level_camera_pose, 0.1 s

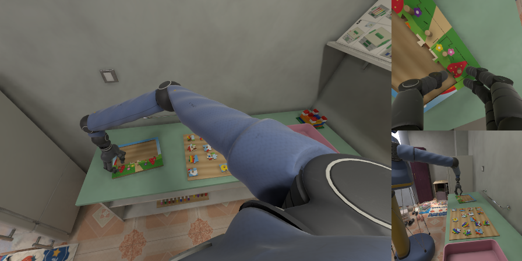R -494 848 525, 0 100 1, -41 1 -91, 36, tips 0 -31 177, 15 29 178, -15 26 178. Base. Head -31 45. Camera 902, 0 71 70, 100 0 0
R376712381500600501459501409036t500500500i500500500m500500500 B500500500 E500500

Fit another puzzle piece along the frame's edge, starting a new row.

R384707386500600501458501409029t500503499i500498500m500497499
